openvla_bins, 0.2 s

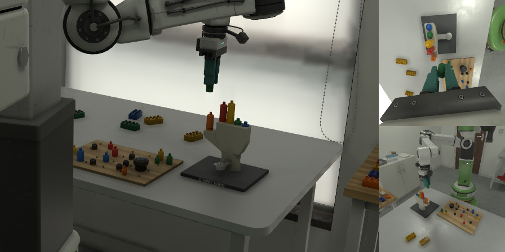R 61 -130 1717, -7 95 30, -37 25 -89, 19. Base. Camera 651, 6 -95 -29

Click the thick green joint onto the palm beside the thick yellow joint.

162 130 126 127 126 126 1 128 128 128
